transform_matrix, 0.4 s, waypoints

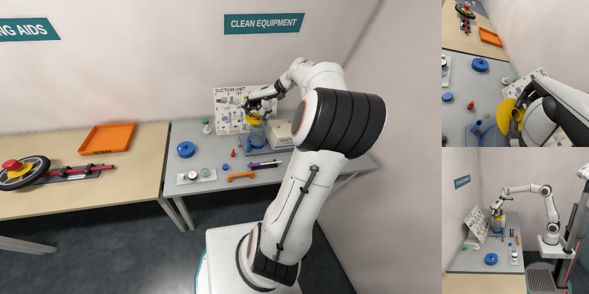R 631 -120 218, 1 1 -100, 71 71 1, 15, tips 24 39 155, 25 88 157, 9 64 89, -14 61 79, -31 59 72. Base. Camera 20 145 691, 67 -9 -74, -14 -99 0
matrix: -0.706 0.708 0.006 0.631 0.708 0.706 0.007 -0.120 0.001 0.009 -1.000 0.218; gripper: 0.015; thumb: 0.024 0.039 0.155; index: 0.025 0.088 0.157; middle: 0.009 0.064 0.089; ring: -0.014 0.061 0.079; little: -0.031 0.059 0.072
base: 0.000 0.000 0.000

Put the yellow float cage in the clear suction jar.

matrix: -0.706 0.708 0.005 0.641 0.708 0.706 0.007 -0.166 0.001 0.009 -1.000 0.184; gripper: 0.000; thumb: 0.025 0.046 0.152; index: 0.026 0.081 0.154; ring: -0.014 0.062 0.079
